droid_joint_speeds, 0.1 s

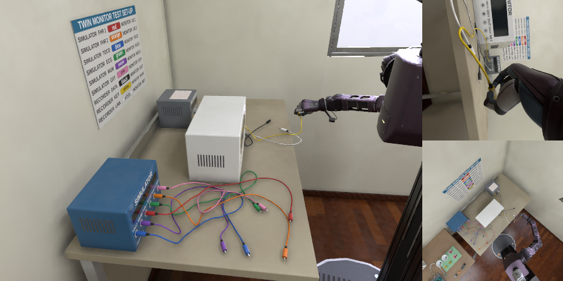R joints -29 44 31 79 132 -35 -132, 378 -528 48, 69 -35 -64, 68 61 41, 2, tips 16 28 90, 15 48 92, 6 38 53, -9 37 46, -18 35 42. Torso joints 713. Base. Camera 316 854 666, 31 -81 -49, -94 -33 -4

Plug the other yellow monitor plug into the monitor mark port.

[-0.09, -0.12, 0.27, -0.25, 0.25, 0.27, -0.24, 1.00, 0.000, 0.000, 0.000, 0.000, 0.000, 0.000, 0.000, 0.000, 0.000, 0.000, 0.000, 0.000, 0.000, 0.000, 0.000, 0.002, 0.000, 0.000, 0.00]
